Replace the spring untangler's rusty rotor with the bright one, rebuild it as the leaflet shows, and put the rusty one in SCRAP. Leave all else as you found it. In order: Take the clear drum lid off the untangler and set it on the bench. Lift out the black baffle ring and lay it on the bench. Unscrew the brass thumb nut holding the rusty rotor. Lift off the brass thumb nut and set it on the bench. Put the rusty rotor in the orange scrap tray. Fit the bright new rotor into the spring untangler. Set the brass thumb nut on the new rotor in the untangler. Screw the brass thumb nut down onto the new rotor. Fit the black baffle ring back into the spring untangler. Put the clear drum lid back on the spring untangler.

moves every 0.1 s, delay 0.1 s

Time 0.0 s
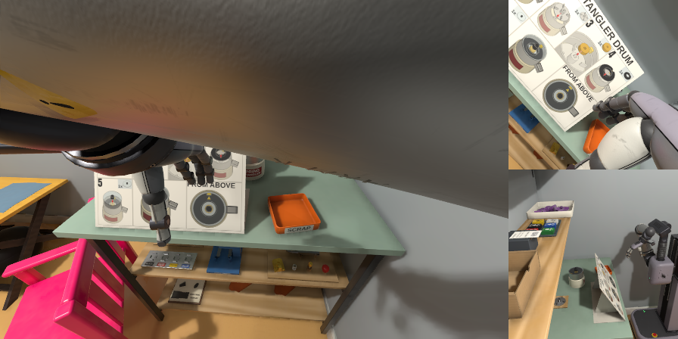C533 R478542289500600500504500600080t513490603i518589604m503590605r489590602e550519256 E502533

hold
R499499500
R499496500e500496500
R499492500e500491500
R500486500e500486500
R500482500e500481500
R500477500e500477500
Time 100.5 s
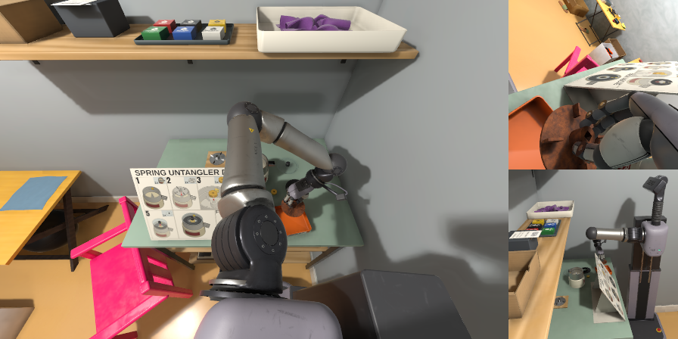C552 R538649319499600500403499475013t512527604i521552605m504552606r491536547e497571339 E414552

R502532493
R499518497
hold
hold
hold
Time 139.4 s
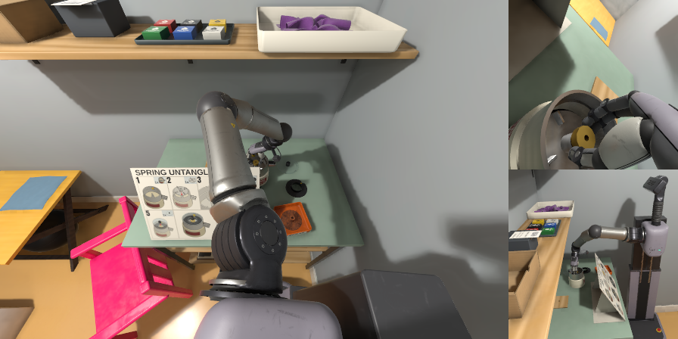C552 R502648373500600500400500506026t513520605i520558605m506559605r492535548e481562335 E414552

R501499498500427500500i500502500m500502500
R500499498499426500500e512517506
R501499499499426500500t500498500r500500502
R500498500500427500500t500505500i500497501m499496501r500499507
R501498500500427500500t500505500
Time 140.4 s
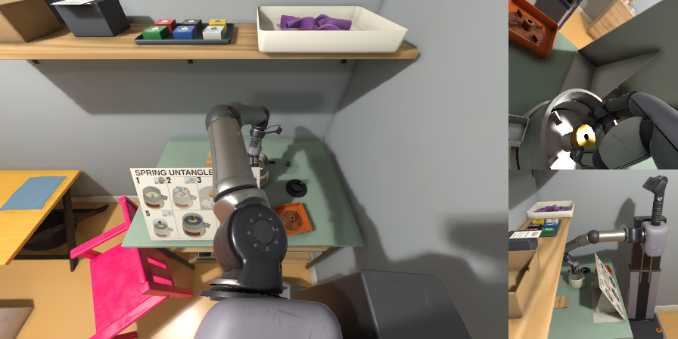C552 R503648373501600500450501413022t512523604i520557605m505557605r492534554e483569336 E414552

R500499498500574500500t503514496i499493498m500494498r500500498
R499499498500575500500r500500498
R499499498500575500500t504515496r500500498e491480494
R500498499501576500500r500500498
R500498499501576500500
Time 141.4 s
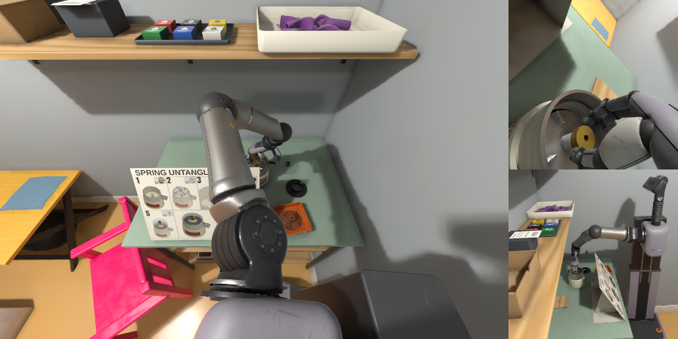C552 R502648373501600500400501505025t511519605i520558605m505557605r492534551e480562335 E414552

R501499499499428500500i500502500m500503500
R500499499499427500500i500501500r500500501
R500499499499427500500t501499500i500501500m500501500r500500503
R500498499500427500500t501505500i500496501m500496501r500500505
R501498499500427500500
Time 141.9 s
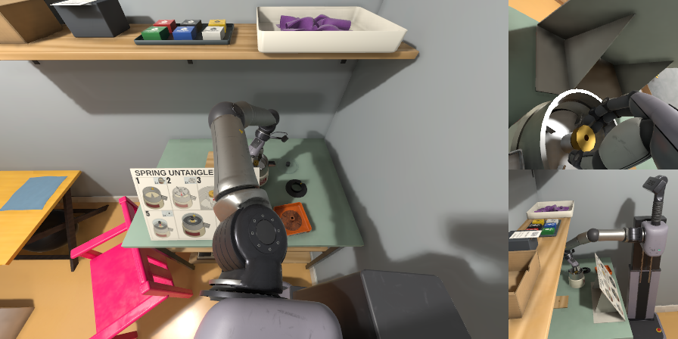C552 R503648373501600500445500417029t512518605i520560605m505560605r492534554e483569337 E414552

R500498499499452500500t501505500i500496500m500496500r500500502
R499499499499496500500t501505499m500499499e504501501
R500499499500537500500t501510497i499497498m500497498r500500498
R500499499500562500500t501515496i499494498m500495498
R500499498500571500500r500500497
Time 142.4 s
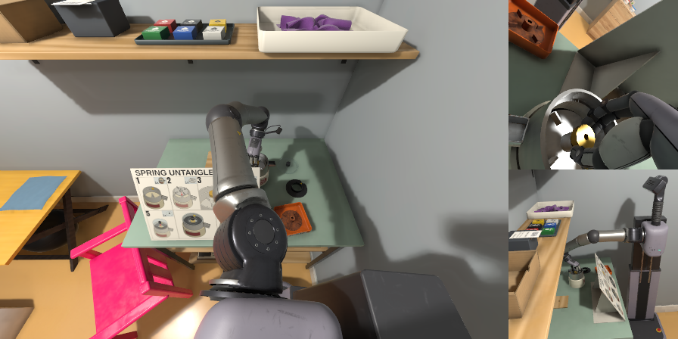C552 R503648373501600500450500414022t512523604i520557605m505557605r492534554e483569337 E414552

R500499498500574500500m500494498
R499499498501575500500r500500498e496482496
R499499499501575500500r500500498
R499498499501575500500t503514496r500500498
R500498499500575500500
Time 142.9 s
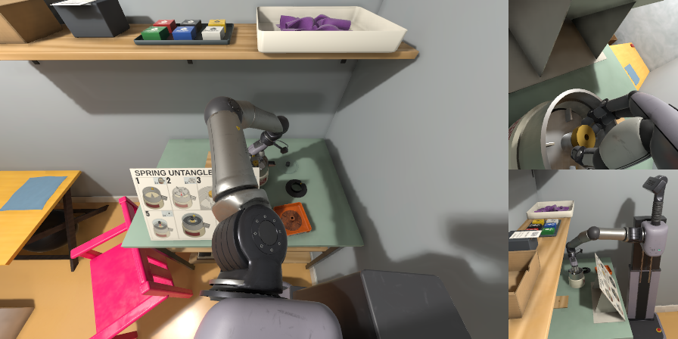C552 R502648373501600500400501500021t511522604i520556605m506556604r492534551e481562335 E414552

R500498499500550500500t502507498i499497499m500498499
R500499499500505500500t499500500i500499500m500499500r500500501
R500499499500463500500t500498500i500501500m500501500
R500499499500439500500t500498500i500503500m500503500e518518509
R501499499500430500500t500497500i500504500m500504500
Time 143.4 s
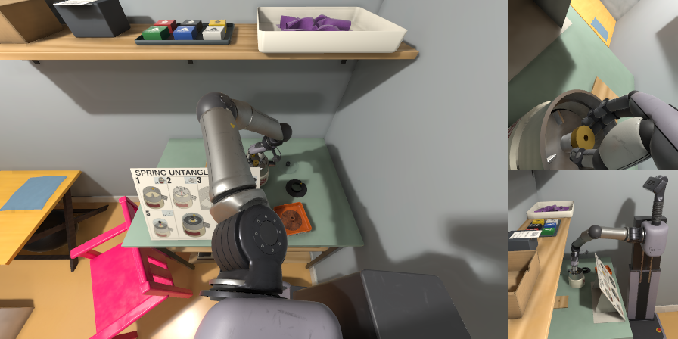C552 R503648373501600500400501505025t511520604i520558605m506558605r492534551e481562335 E414552

R500499498499427500500i500503500
R500499498499426500500t500498500r500500501
R500498499499427500500t501499500i500501500r500500502
R501498500500427500500t502505500i500496500m500496500r500500504e496511501
R501499500500427500500
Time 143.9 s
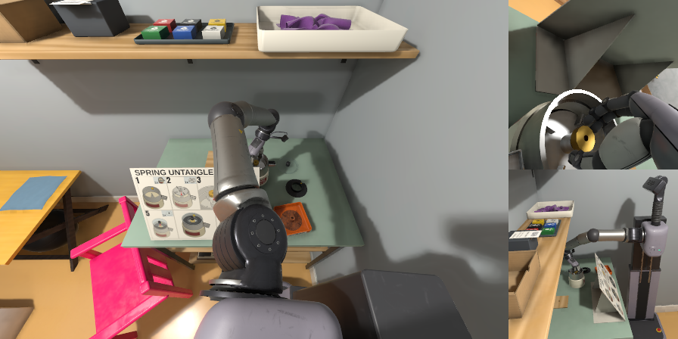C552 R503647373500600500445500416029t512518604i520560605m506560605r492534554e483568337 E414552

R500499499499439500500t501505500i500496500
R499499499499461500500t500503499i499500500m499500500
Rt500508498i499498499m499498499r500500498
Rt500513496i499496499m500495498
Rt500508498i500497499m500497499r500500497
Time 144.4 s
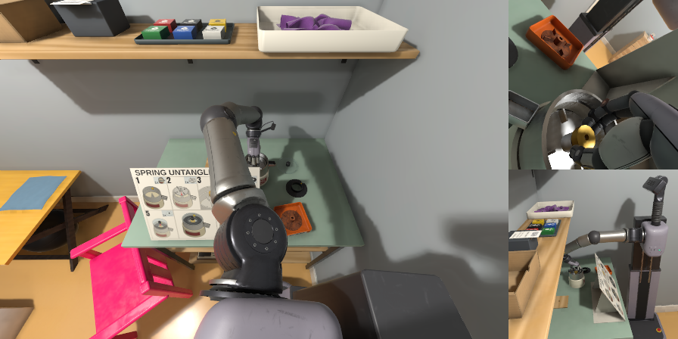C552 R503648373500600500497500400022t513522604i519557605m505557605r492534554e479569336 E414552

Rt499508498i500496499m500496499
R500498498500504500500r500500498
R500498498501524500500r500500498
R500499498501546500500r500500498
R500499498501563500500e521495505
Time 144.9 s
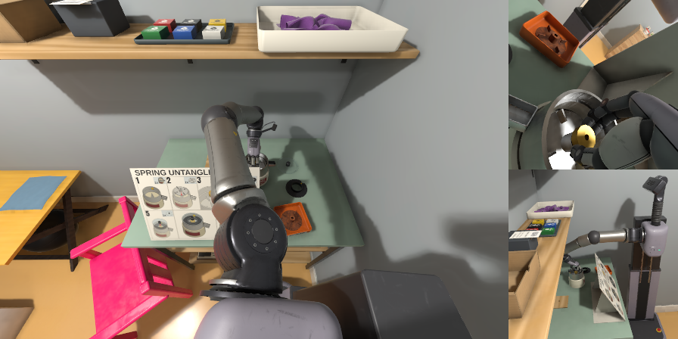C552 R503648373500600500476500403021t512522604i520556605m505557605r492534551e481569336 E414552

R499499498500570500500i499497500r500500498
R499498498500573500500
R499498499500574500500t502511498m500495499r500501498
R499498499500574500500t502512497i499496499m500495498
R499499500501574500500t503513497r500501499e489479493
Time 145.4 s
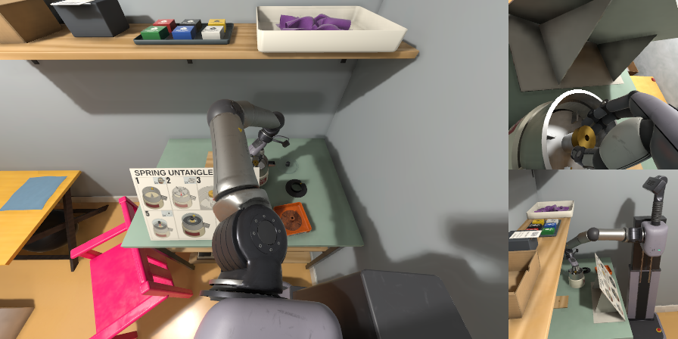C552 R503648373501600500405501470021t511522604i520556605m505557605r492535548e483564336 E414552

R499499500501573500500t502514496i499494498m500493498r500501499
R500498499501566500500t502511498i500495499m500495499
R500498499500527500500t500504499i500499500m500499500
R500499499500482500500t499499500i500501500m500501500r500499501
R500499500500447500500t500498500i499502500m500502500
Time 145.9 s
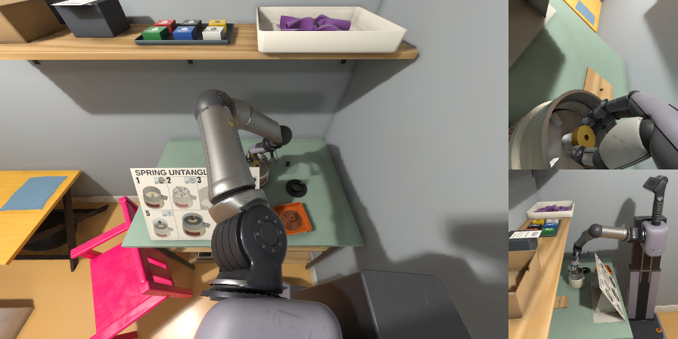C552 R503648373500600500405500532023t512521604i520556605m505557605r492535547e479559334 E414552

R500499499500432500500t500497500i500504500m500503500
R500499499499428500500m500503500e518520509
R500499499499427500500t500498500i500502500
R501499499500427500500t500498500i500501500r500500503
R501498499500427500500t501505500i500496500m500496500r500499507
